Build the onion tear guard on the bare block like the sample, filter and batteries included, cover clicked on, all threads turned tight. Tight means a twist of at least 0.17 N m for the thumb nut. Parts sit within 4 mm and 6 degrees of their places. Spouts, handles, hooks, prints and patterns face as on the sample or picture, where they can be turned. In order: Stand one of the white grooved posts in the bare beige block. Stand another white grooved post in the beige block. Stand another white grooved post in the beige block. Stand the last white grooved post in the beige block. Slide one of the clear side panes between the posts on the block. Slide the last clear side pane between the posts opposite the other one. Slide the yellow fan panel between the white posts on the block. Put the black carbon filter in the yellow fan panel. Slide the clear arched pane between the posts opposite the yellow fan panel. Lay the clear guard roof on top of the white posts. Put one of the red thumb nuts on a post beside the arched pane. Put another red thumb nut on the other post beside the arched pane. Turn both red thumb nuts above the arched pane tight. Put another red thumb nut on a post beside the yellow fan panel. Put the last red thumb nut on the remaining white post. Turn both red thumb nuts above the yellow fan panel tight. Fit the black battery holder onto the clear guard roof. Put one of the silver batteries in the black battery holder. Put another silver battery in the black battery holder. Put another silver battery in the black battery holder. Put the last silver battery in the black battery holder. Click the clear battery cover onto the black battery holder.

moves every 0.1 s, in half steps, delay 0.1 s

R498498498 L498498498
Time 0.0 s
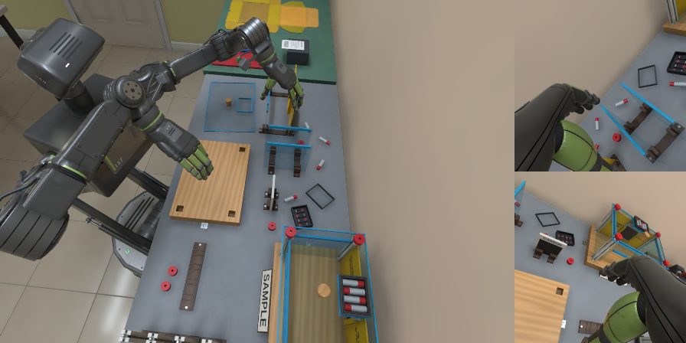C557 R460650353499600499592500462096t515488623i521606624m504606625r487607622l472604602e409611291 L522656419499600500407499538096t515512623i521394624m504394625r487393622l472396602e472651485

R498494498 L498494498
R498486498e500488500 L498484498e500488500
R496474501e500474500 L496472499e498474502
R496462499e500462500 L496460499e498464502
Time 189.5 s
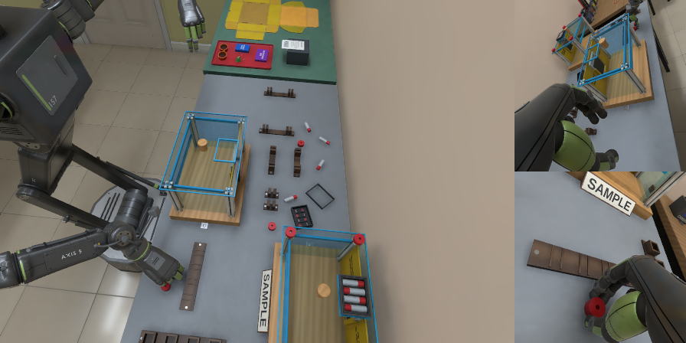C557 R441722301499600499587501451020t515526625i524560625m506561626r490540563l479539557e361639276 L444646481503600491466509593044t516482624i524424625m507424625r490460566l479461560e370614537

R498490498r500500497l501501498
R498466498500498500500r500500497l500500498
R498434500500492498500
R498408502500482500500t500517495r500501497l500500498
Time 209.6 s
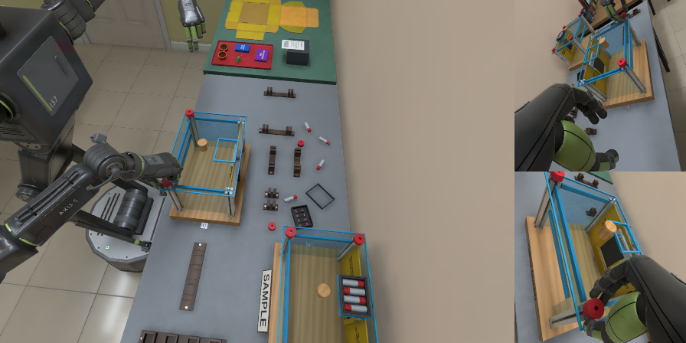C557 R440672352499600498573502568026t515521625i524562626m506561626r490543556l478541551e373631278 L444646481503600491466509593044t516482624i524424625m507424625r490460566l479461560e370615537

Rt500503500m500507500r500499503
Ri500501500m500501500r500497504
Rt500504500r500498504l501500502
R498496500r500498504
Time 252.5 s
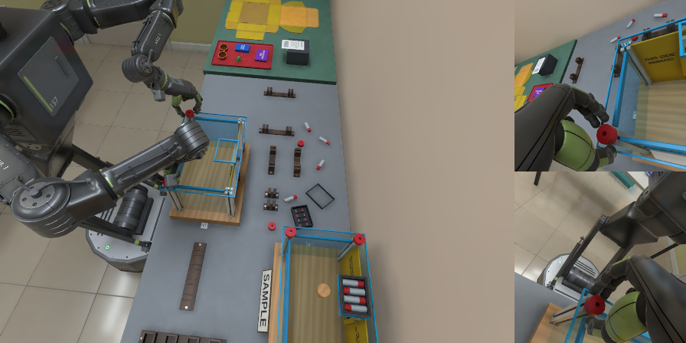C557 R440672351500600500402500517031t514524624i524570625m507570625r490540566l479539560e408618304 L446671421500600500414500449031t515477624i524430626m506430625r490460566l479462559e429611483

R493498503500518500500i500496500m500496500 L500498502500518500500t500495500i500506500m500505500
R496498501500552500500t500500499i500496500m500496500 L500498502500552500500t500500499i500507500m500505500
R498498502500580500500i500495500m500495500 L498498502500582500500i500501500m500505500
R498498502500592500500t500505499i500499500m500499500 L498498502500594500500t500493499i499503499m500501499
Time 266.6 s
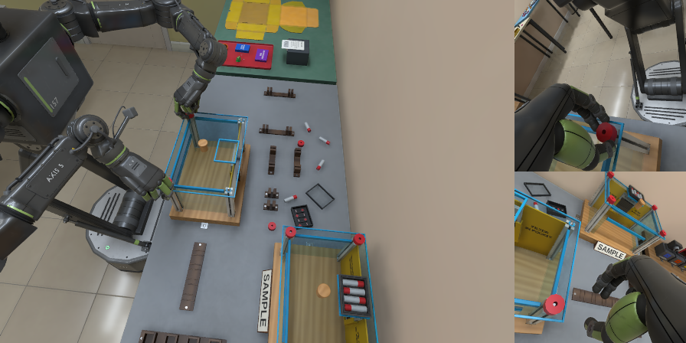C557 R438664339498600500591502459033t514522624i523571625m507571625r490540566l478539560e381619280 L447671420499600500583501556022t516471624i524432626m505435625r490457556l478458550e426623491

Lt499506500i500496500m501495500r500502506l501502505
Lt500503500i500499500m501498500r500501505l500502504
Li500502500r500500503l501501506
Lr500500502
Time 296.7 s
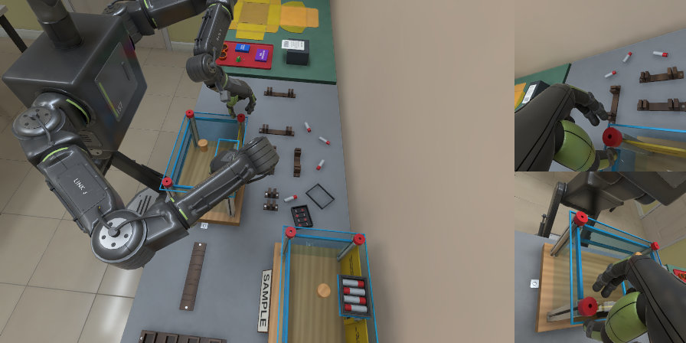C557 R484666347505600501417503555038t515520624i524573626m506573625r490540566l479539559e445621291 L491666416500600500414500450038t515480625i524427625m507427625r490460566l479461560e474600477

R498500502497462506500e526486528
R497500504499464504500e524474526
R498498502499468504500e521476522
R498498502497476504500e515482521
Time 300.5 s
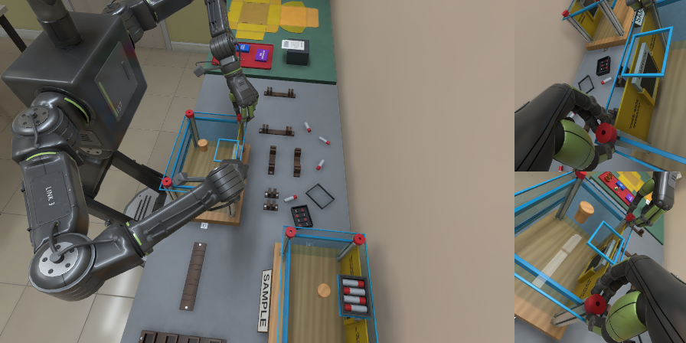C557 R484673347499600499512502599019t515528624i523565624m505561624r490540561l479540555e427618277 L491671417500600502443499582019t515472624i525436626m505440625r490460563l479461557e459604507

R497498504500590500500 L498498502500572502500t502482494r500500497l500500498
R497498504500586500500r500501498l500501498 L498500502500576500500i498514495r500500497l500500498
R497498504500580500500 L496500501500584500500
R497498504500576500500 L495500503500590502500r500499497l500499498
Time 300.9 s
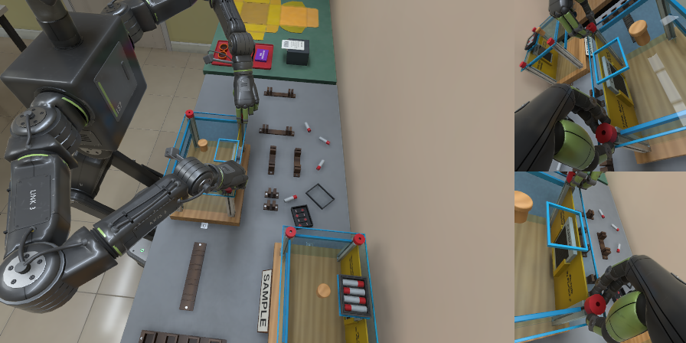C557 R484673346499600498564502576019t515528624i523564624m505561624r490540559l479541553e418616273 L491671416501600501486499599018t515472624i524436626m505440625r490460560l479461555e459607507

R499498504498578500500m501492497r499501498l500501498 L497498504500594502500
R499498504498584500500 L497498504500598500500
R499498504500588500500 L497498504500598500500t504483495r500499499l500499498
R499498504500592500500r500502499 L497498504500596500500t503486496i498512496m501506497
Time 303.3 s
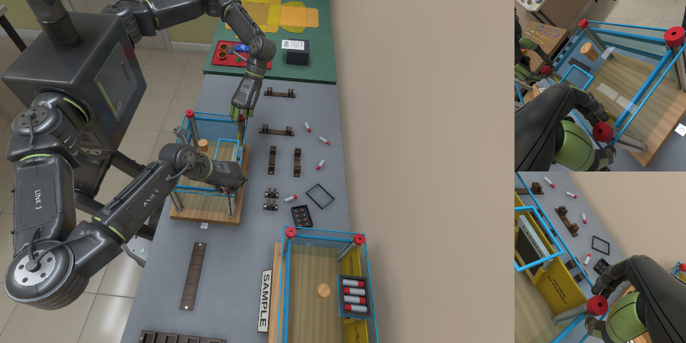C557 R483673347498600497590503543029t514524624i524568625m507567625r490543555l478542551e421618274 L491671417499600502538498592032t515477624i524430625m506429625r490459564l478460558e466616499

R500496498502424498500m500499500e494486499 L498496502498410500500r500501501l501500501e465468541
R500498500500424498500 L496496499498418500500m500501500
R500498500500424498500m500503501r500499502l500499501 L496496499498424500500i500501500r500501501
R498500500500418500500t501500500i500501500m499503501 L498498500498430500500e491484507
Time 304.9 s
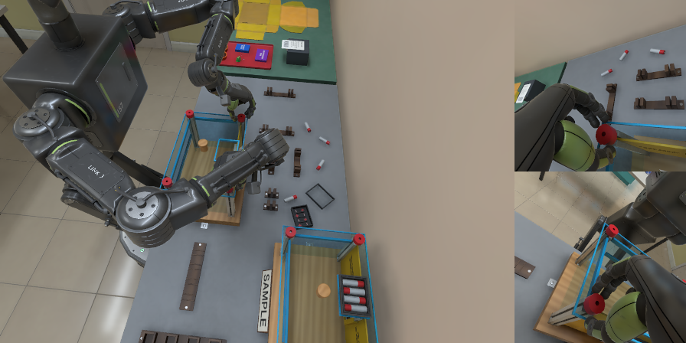C557 R484671347498600500401498517031t515524624i524570625m506570625r490541565l479540559e453618300 L491671417500600499414500449031t515477624i524430625m506430625r490460566l479461559e475610480

hold
L498498502500500500500
hold
Rt500504500i500496500m500495500 Lt500496500i500504500m500504500
R498498502498502500500 L500498502500502500500
R495498503498508500500t500504500i500496500m500494500 L500498502500508500500t500496500i500504500m500504500
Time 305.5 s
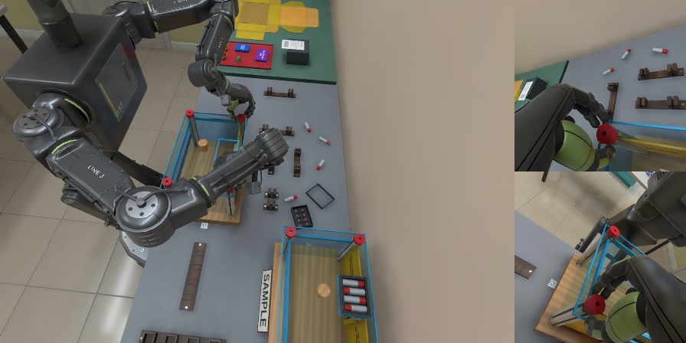C557 R484672347499600500401499517031t515524624i524570625m506570625r490540566l479540559e453618300 L491671417500600499414500449031t515476624i524430625m506430625r490460566l479461559e475610479

R495498503500538498500t500504500i500496500m500494500 L500500502500538500500t500501500i500504500m500504500
R496498501500572498500t500499500i500501500m500494500 L500500502500572500500i500504500m500504500
R498498502500590500500t501501500i500499500m500499499 L500498502500590500500i500504500m500504500
R498498502500592500500t501509498i499496499m500497498r500500499l500500499 L498498502500596500500i499500500m500504500
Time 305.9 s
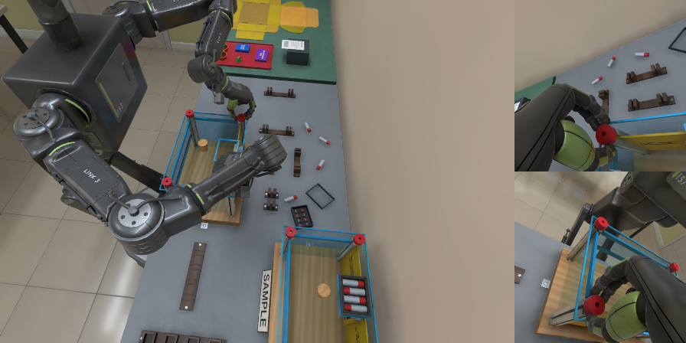C557 R484672347500600499410500543022t514526624i524565625m506562626r490540566l479540559e449619295 L491671417499600500403499474024t515475624i524436625m506437625r490460566l479461559e472609486

R498498500500592500500t502518495i499492498m500494497r500500497l500500497 L496498501500596500500m500504500
R498498500500594500500t502521493i499491497m499491496 L496498501500596500500i500499500m500505500
R498498500500594500500t503519494r500500497 L496498499500594500500t501494499i500504499m500502499
R498498502500594500500t503519494i499491497m499491496r500500497l501501498 L496498499498590500500t501487497i499508498m500505497r500500498l500500498
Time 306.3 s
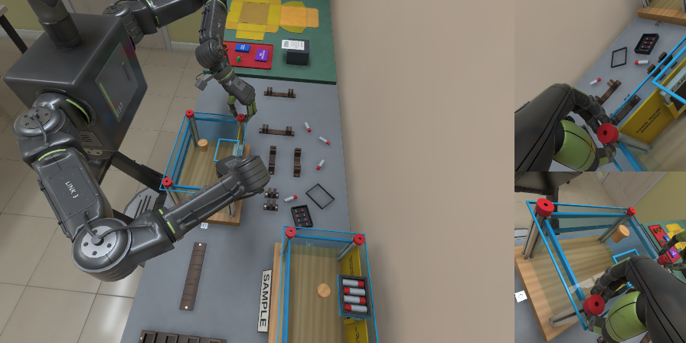C557 R484672347499600499458501591020t514529624i524564625m506562625r490540564l479540557e437621284 L492671417499600501409498542023t515476624i523435626m506440626r490460566l479461559e463610503

R498498502500592500500l501501498 L494498501498586502500t502481495i498512497m500508496r500500497
R498498502500594498500t503517495i498492498m500493498r500500497l500501498 L496498501498580502500t502482495m500509496l501500497
R498498502500594498500t503519494i498491497m500493497l500500498 L498498502500574500500i499513496m499510495r500500497
R498498502500588500500t503517495i498492498m500494498r500501497l500500498 L496500501500578500500i499514496r500500497l501499498
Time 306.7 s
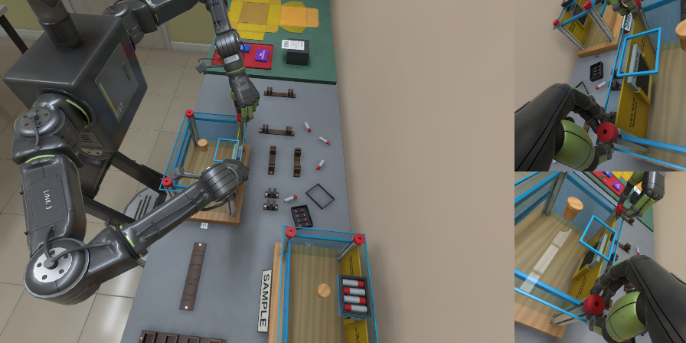C557 R484672347499600498525502597019t514529624i524564625m506561625r490540560l479541554e423620275 L492671417499600502452498588019t515471624i523435626m507440625r490460563l479460557e458611509

R497498504502584500500t503519494i499490497m500493497l500500498 L496500501500584500500l500500498
R499498504500580500500 L497500504500590502500m500509496r500499497l500500498
R499498504500578500500r499501498l500501499 L497500504500594502500
R499498504500582500500l500501499 L495500505500596502500r500499497l500499498
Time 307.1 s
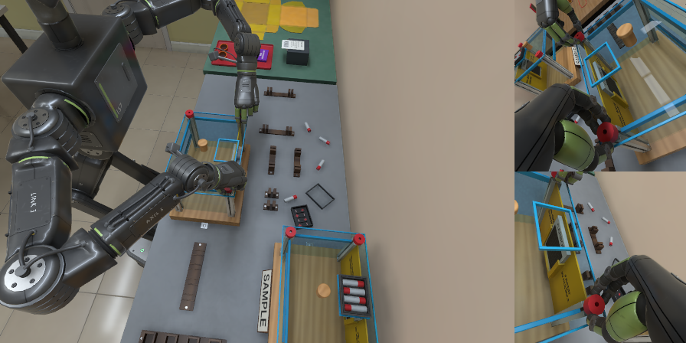C557 R484672346499600499573502569019t514529624i524564625m506561625r490541558l479541552e417618273 L492671416500600502501498600018t514471624i525436626m505441624r490460560l479460555e462615505

R499498504500588500500 L495498505500596502500
R499498504500592500500r500502499 L497498506500596502500
R499498504498592500500 L497500506500596500500t505484495r500499499l500499498
R499498504498594500500 L499500506500596500500
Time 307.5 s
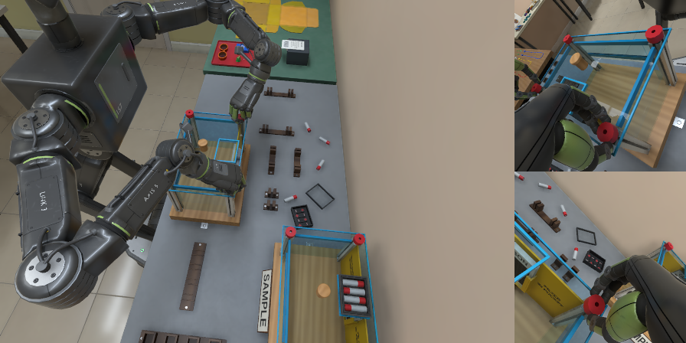C557 R484672346499600500600501506018t513529624i524564625m506561625r490542556l478542551e425620276 L491671416501600500571499570017t513471623i525436626m506441625r490459557l478459552e470621492

R501498504498594500500 L499500506500596500500
R501498504498584500500 L499498508502584500500i497514495r500499499
R499498504498550502500 L501498508502550500500
Rt506519494i498491497m500492497
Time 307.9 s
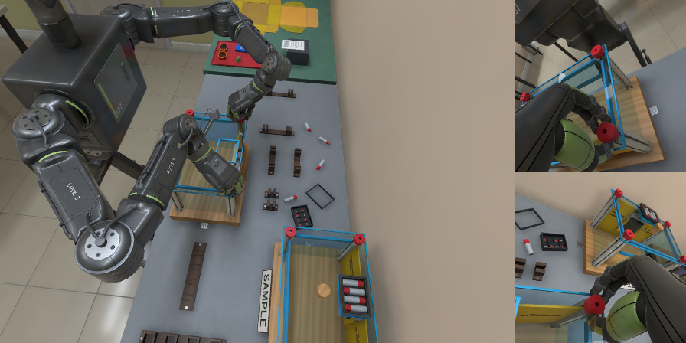C557 R484672346500600500586499449018t513529624i525564625m506561625r490543556l478542551e441622287 L491671415501600499599500517017t514470623i525435626m506441625r490458557l478458551e476622477

hold
hold
R499498508497498504500t503513497i498493498m500495498e505484505 L504498513502498500500t503490497i498510497m500506498e502488498
R498500510497496506500t500503500i500498500m500499500e507476505 L503498517504494501500t501498500i499502500m500501500
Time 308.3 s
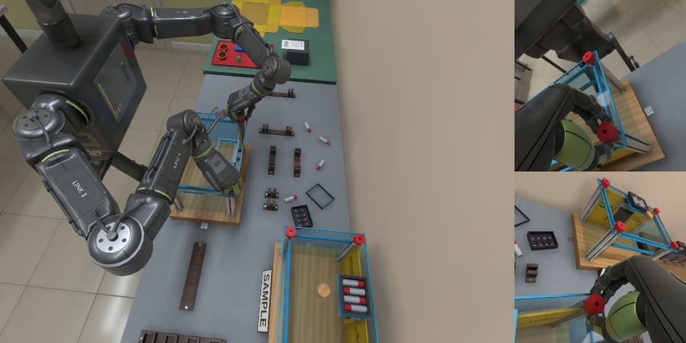C557 R484672346500600499578499438019t514529624i524564625m506561625r490543556l478542551e443623289 L491671415500600499600500503017t514470623i525435626m506441625r490457556l478458551e476622475

R498500510497492504500t499498500i500501500m500501500e502480500 L505498517504490501500t500501500i500498500m500499500
R496500510498484502500t500496500i500503500m500503500e493488493 L504500515502484500500t501504500i500497500m500497499
R497500508498452502500t500495500i500504500m500504500e463490466 L502500512502452498500t501506500i500495499m500494499r500500501l500500501
R497500504500420502500m500502499e430502446 L499500508502418498500t501505500m501495498r500500503l500501504
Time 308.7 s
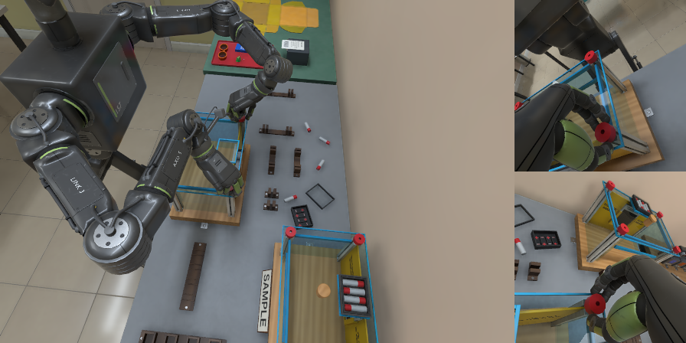C557 R484672347499600498582500443024t513527624i524567625m506565626r490543556l478542551e443619289 L491671417499600500600501510024t513472624i525433626m506434626r490457556l478458551e476620476

R496498501500404502500t500499500i501500500 L499498506500402500500t501502501i499498500m501496499r500501503l501503504
R494498499500400500500i500499500 L497498504500398500500r500502506l500501504
R496498499500404500500m500499500 L498496502500400500500r500501504l500500502e459496580
R500498500502410500500 L498498502498404500500i500501500m500501500r500500504l500500502
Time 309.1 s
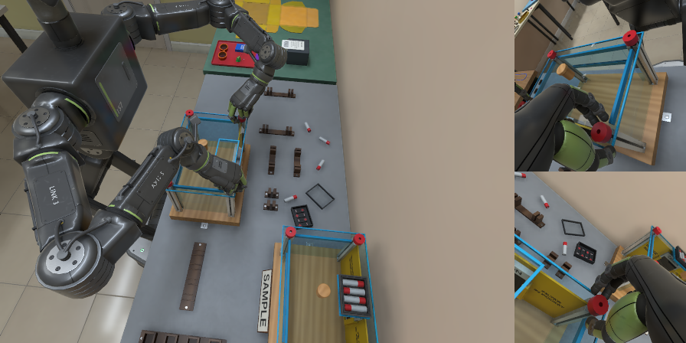C557 R483673347498600497600502504029t513524624i525569625m506568625r490543556l478542551e427619277 L492671418500600501573499568033t514477624i524429626m506428625r490459560l478461555e470622492

R500496500502414500500 L498498502498408500500m500502501r500500502e459482564
R500496500502420498500m500502500r500499501l500500501 L498498502498408500500r500500502l501500502
R500498500502424498500t501499500i500501500m500503500r500498504l501498502e498496498 L498496502498412500500m500502500r500500502
R502498500500424498500r500499504l501498503 L498496502498418500500l500500502
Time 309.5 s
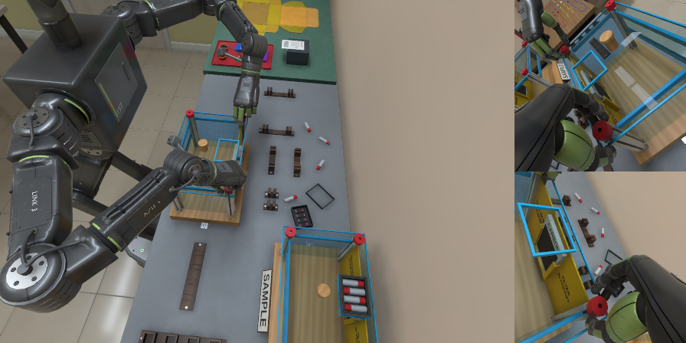C557 R483673347499600497582502557028t513524624i524568625m506567625r490543556l478542551e417618273 L491672418499600501521499598032t515476625i524430626m506428625r490459564l478461557e461618506

R502498500500420500500r500497504l500499502 L498496502500422500500r500501501
R498500502500414500500i499501500r500499505l500499505 L498498502500424500500i500501499m500502500e490494511
R498498502500408500500 L498498502500424500500l501500501
R498498502500406500500r500501503 L498498502500420500500
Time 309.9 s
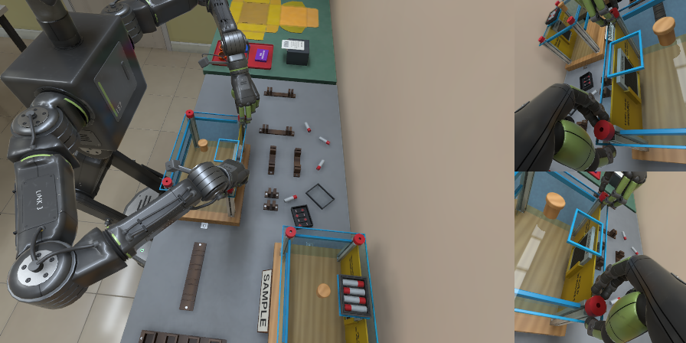C557 R484672347500600499529501596031t514524624i524569625m506570625r490540562l478540555e422619275 L491671418499600501455499590032t515476625i524429626m506430625r490460566l478461559e457614511

R498496502500408500500r500500502l500500502 L500498500500414500500i499502500
R498496502500406498500r500500502e571506548 L500498500498406500500m500500499
R500496502500402498500 L500496500498402498500m500499500
R499498504500400500500l501500501e571492560 L498496500500398498500e556498416
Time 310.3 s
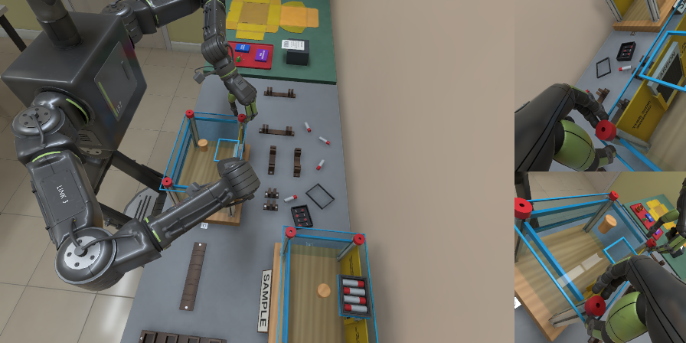C557 R484672347500600500462500592031t514524624i523570625m506570625r490540565l478539559e436621283 L491672418498600500411499546031t515476625i524430625m506431625r490460566l479460560e461615506

R498500502500400500500 L498498500500398500500
R498496502500400500500e561490564 L498498500500398500500i500499500e548498402
R498498502498406500500e549484560 L496498499502406500500e538472403
R498498502498440500500 L496498499502440500500
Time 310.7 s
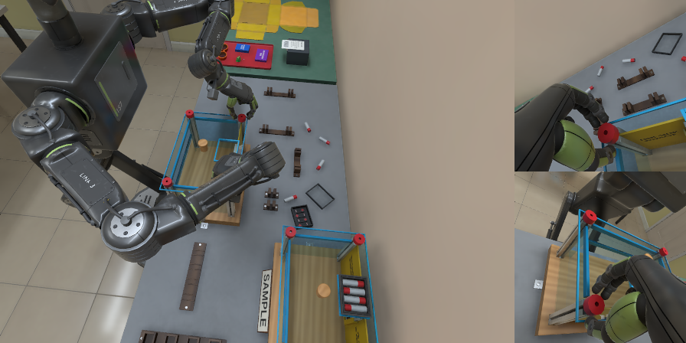C557 R484672347499600501410499543031t514524624i523570625m506570625r490540566l479539560e449620295 L491671418500600498403500474031t515476625i523431625m506430625r490460566l479460560e472615488

L498498500502476500500
R498496500 L498498502
hold
Rt501504500i500495500m501496500 L498498502500502502500t500494500i500505500m500505500
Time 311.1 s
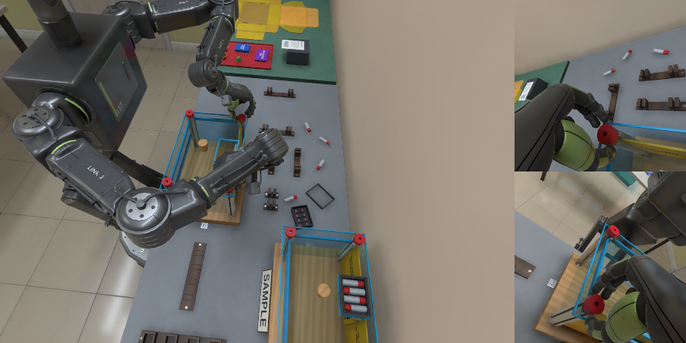C557 R484672347499600500402499517031t514524624i523570625m506570625r490540566l479539560e453618300 L491671417501600500414500449031t515476625i523430625m506430625r490460566l479460560e475612480

R496498501500502500500 L496498497
R496498501500510500500i500495500m500495500 L497498495500510502500t500494500i500505500m500506500
R496500501500542498500t500503500i500495500m500495500 L496500497500542502500t501501500i500505500m500506500
R496500501500574498500t500498500i500499500m500495500 L498500500500576500500i500501500m500506500
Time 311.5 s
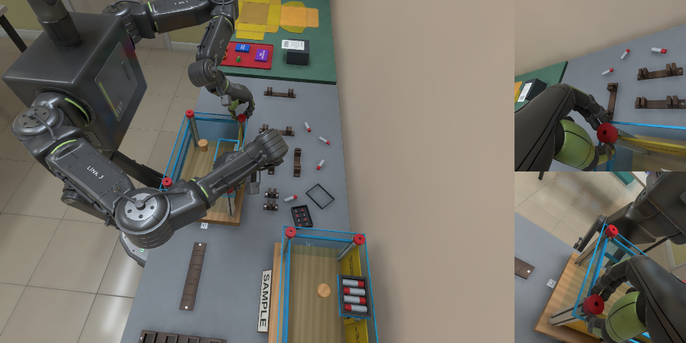C557 R484671347499600500402499520024t515527624i524566626m507566625r490540566l479539560e453619299 L491671417499600500412499452023t514472625i523433626m506435626r490460566l479460560e475612480

R496498501500590500500m500495500 L496498499500592500500t501494498i500502499m500501499
R498498502500592500500t501503500i500497500m500499500 L496498499500594500500t501484496i500504498m500501498r500500498l500500498
R498498502500592500500t502512498i499493499m500498499r500500498l500500498 L496500499500594500500t501478494i499509498m499505497r500500497
R498498500500592500500t502519495i499491497m499494496r500500497 L498498502500594500500t501479493i498511497m499508496l500500497
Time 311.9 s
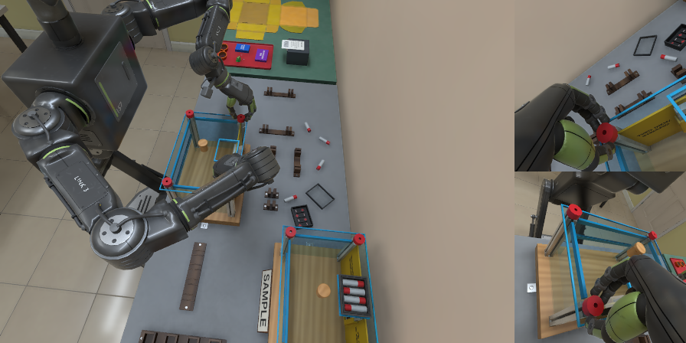C557 R484672347500600500431500573023t514525624i524564626m506561625r490540566l479539560e443621289 L491671417498600501401498511021t515472624i524434625m506437625r490460565l479460559e468612496

R498500500500594500500t502521494i498489496m499492496r500500497l501500497 L498498502500592500500t502480494m500509497r500500497
R498500500500594500500t503521494i498488496m499492497r500500497 L498498500500590500500t502482494i498512496r500500497l501500498
R498498502500592500500r500500497l501501497 L496498499500584500500r500500497l501499498
R498498502500592500500r500500497 L496498499498578500500r500500497l500499498
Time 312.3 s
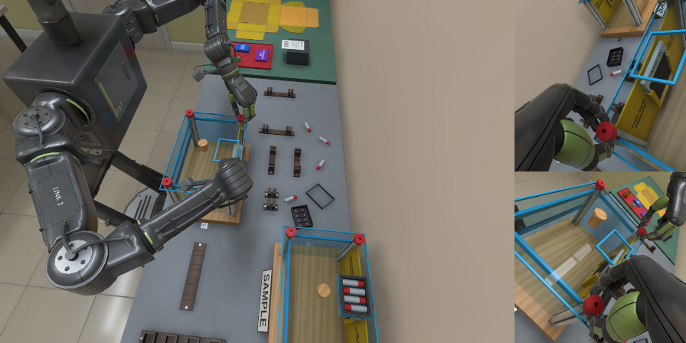C557 R484672347500600498493502600019t513528624i524563625m506560624r490540563l479539557e429621279 L491671417499600502430498571019t515470624i523434626m506438625r491460562l479460556e459612508

R498498502500592500500r500500497l500500498 L496498501500576500500
R496498501500590500500r500501497l500500498 L496500501500580500500r500499497l500500498
R497500504500586500500 L496500501500586500500
R497500504500580500500 L494500501500590500500t501482494l500499498
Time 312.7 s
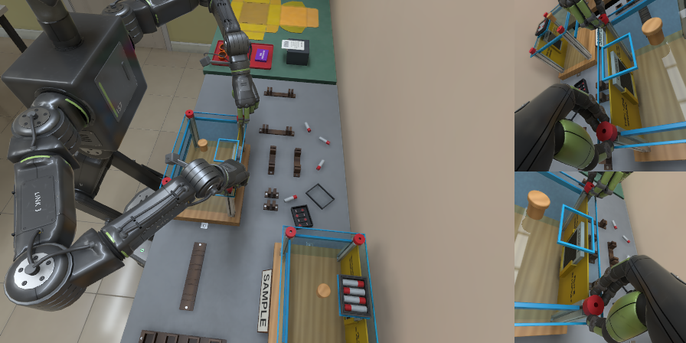C557 R484672347499600498557503582018t513528624i524563625m505559624r490540559l479540554e419619273 L491671417501600502480498598019t515469624i524434625m506438625r491460558l479459554e459614509

R497498504500578500500t505521494m500494498r499501498l500501498 L494500501502594500500
R497498504498582500500 L493500503502596500500r499499499l500499499
R499500504498588500500 L495500503500596502500
R499498504498590500500r500501499l500501499 L497500504500596502500
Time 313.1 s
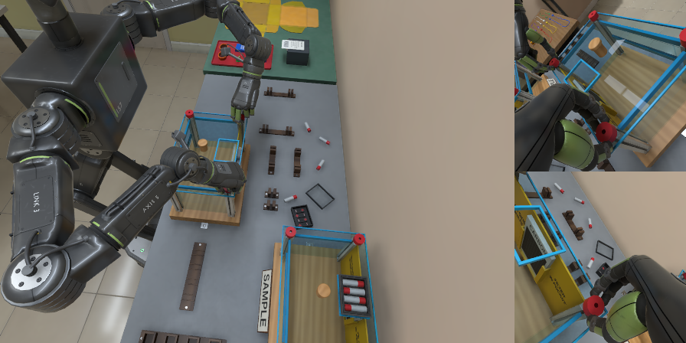C557 R484672346498600498590502543018t513527624i524563625m505559625r490541557l479540552e420619274 L491671416502600501538498593019t513470624i523434625m506438625r491459557l478459552e466619499

R499498504500592500500 L497498504500596500500t504481494m499509496r500498499l500500499
R499498504500594500500 L497498506500596498500
R499498504498594500500 L497500504500594498500
R499498504498580500500 L499498504502580500500t503483495i499510497m500507497
